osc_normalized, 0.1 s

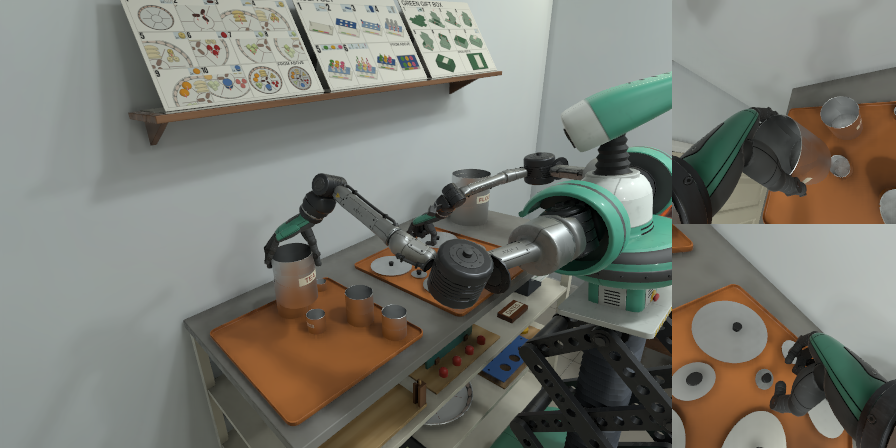R 559 43 65, 0 1 -100, 99 12 0, 18, tips 17 23 106, 17 68 108, 6 44 74, -10 40 66, -22 39 60. L 511 592 231, 0 1 -100, -79 -61 -1, 96, tips 16 9 123, 21 -111 120, 4 -107 125, -12 -104 122, -28 -102 104. Base. Camera -230 1040 664, 73 -57 -37, -64 -76 -7

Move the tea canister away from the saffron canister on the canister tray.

[0.000, 0.000, 0.000, 0.000, 0.000, 0.000, 0.63, 0.000, 0.000, 0.000, 0.000, 0.006, 0.000, 0.000, 0.000, 0.000, 0.000, 0.000, 0.000, 0.000, 0.000, 0.000, -0.038, 0.113, -0.069, 0.001, 0.000, 0.022, -0.84, 0.000, 0.000, 0.000, 0.000, 0.000, 0.000, 0.000, 0.000, 0.000, 0.000, 0.000, 0.000, 0.000, 0.000, 0.000, 0.000, 0.000, 0.000]
